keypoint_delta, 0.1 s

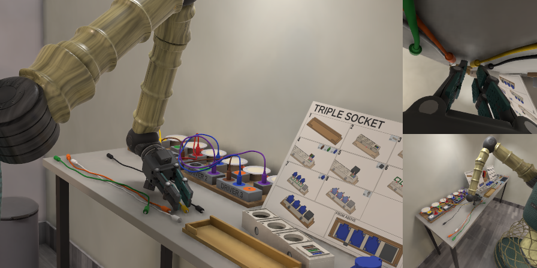R -29 545 1566, 49 43 -76, 86 -12 49, 22. Camera 1422, 1 24 97, 100 -4 0

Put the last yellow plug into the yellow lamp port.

R508506503507496505470505484
